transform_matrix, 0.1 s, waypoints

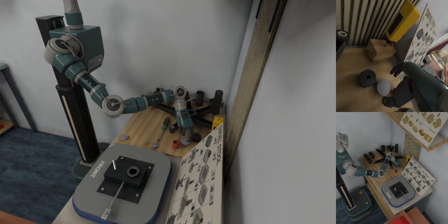R 665 -113 785, 0 -1 -100, 58 -82 1, 67, tips 15 6 125, 24 87 125, 6 88 125, -10 40 66, -21 39 59. Base. Camera 741 -842 1429, -20 80 -57, 97 25 2
matrix: 0.816 0.578 -0.001 0.665 0.577 -0.816 -0.008 -0.113 -0.005 0.005 -1.000 0.785; gripper: 0.067; thumb: 0.015 0.006 0.125; index: 0.024 0.087 0.125; middle: 0.006 0.088 0.125; ring: -0.010 0.040 0.066; little: -0.021 0.039 0.059
base: 0.000 0.000 0.000

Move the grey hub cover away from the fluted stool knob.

matrix: 0.816 0.578 -0.001 0.666 0.578 -0.816 -0.008 -0.114 -0.005 0.006 -1.000 0.750; middle: 0.006 0.088 0.126
